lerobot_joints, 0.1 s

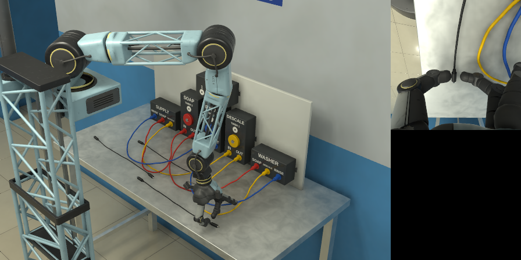R joints 55 79 6 114 16 -22 -78, 374 -368 21, 9 -13 -99, 99 14 7, 17, tips 0 -22 158, 30 125 157, 0 19 160, -30 125 157. Torso joints 905. Camera -898 -1564 1382, 62 62 -48, 71 -71 0
{"j1.pos": 55.4, "j2.pos": 78.6, "j3.pos": 6.0, "j4.pos": 114.1, "j5.pos": 16.3, "j6.pos": -22.2, "j7.pos": -78.0, "grip.pos": 11, "thumb_x.pos": 0.0, "thumb_y.pos": -21.7, "thumb_z.pos": 158.5, "index_x.pos": 30.3, "index_y.pos": 124.8, "index_z.pos": 156.9, "middle_x.pos": 0.0, "middle_y.pos": 19.1, "middle_z.pos": 160.3, "ring_x.pos": -30.3, "ring_y.pos": 125.0, "ring_z.pos": 156.8, "t1.pos": 904.6}

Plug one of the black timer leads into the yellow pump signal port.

{"j1.pos": 55.5, "j2.pos": 80.3, "j3.pos": 6.1, "j4.pos": 112.6, "j5.pos": 16.1, "j6.pos": -22.6, "j7.pos": -77.9, "grip.pos": 11, "thumb_x.pos": 0.0, "thumb_y.pos": -21.5, "thumb_z.pos": 158.5, "index_x.pos": 30.3, "index_y.pos": 125.5, "index_z.pos": 157.1, "middle_x.pos": 0.0, "middle_y.pos": 19.3, "middle_z.pos": 159.9, "ring_x.pos": -30.3, "ring_y.pos": 125.1, "ring_z.pos": 157.0, "t1.pos": 904.5}
